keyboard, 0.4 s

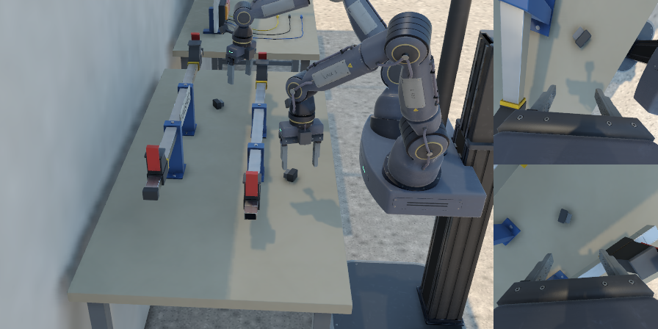R -20 836 1910, -6 100 4, 61 0 80, 89. L 149 857 1373, 2 100 -7, 98 0 20, 75. Base. Camera 971, 0 53 85, 100 -1 0

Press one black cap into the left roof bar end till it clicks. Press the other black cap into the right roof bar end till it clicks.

R> a33 f27 w5 q26 j1 L> d1 f18 w33 i1 e43 l1
